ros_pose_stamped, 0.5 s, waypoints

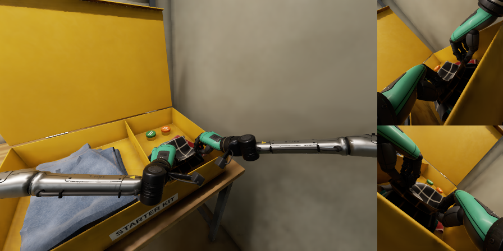R 577 -143 895, 37 25 -89, 74 50 45, 0, tips 16 44 123, 21 56 126, 4 54 124, -12 50 122, -28 52 109. L 527 -24 900, 45 -8 -89, -88 16 -46, 0, tips 16 -45 122, 22 -57 126, 4 -54 124, -13 -50 122, -27 -53 109. Base. Head -10 24. Camera 157 -16 1297, 83 -16 -54, -17 -98 3
right_pose: {position: {x: 0.5769, y: -0.1431, z: 0.8951}, orientation: {x: 0.459, y: 0.858, z: 0.204, w: 0.105}}
right_gripper: {position: 0.0000}
right_thumb: {thumb_x: 0.0155, thumb_y: 0.0438, thumb_z: 0.1225}
right_index: {index_x: 0.0215, index_y: 0.0564, index_z: 0.1258}
right_middle: {middle_x: 0.0044, middle_y: 0.0544, middle_z: 0.1243}
right_ring: {ring_x: -0.0123, ring_y: 0.0501, ring_z: 0.1218}
right_little: {little_x: -0.0281, little_y: 0.0519, little_z: 0.1094}
left_pose: {position: {x: 0.5269, y: -0.0244, z: 0.9002}, orientation: {x: -0.622, y: 0.747, z: -0.178, w: 0.152}}
left_gripper: {position: 0.0000}
left_thumb: {thumb_x: 0.0163, thumb_y: -0.0450, thumb_z: 0.1222}
left_index: {index_x: 0.0218, index_y: -0.0573, index_z: 0.1259}
left_middle: {middle_x: 0.0039, middle_y: -0.0537, middle_z: 0.1243}
left_ring: {ring_x: -0.0125, ring_y: -0.0503, ring_z: 0.1219}
left_little: {little_x: -0.0270, little_y: -0.0527, little_z: 0.1094}
base: {forward: 0.0000, left: 0.0000, turn_left: 0.000}
head: {pan: -0.175, tilt: 0.420}

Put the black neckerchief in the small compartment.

right_pose: {position: {x: 0.5769, y: -0.1446, z: 0.8959}, orientation: {x: 0.459, y: 0.858, z: 0.204, w: 0.107}}
right_gripper: {position: 0.0112}
right_thumb: {thumb_x: 0.0146, thumb_y: 0.0329, thumb_z: 0.1248}
right_index: {index_x: 0.0210, index_y: 0.0585, index_z: 0.1258}
right_middle: {middle_x: 0.0043, middle_y: 0.0592, middle_z: 0.1257}
right_ring: {ring_x: -0.0123, ring_y: 0.0591, ring_z: 0.1216}
right_little: {little_x: -0.0280, little_y: 0.0609, little_z: 0.1094}
left_pose: {position: {x: 0.5262, y: -0.0245, z: 0.8999}, orientation: {x: -0.622, y: 0.748, z: -0.177, w: 0.152}}
left_gripper: {position: 0.0112}
left_thumb: {thumb_x: 0.0148, thumb_y: -0.0327, thumb_z: 0.1246}
left_index: {index_x: 0.0211, index_y: -0.0587, index_z: 0.1249}
left_middle: {middle_x: 0.0039, middle_y: -0.0593, middle_z: 0.1254}
left_ring: {ring_x: -0.0125, ring_y: -0.0591, ring_z: 0.1218}
left_little: {little_x: -0.0277, little_y: -0.0609, little_z: 0.1093}
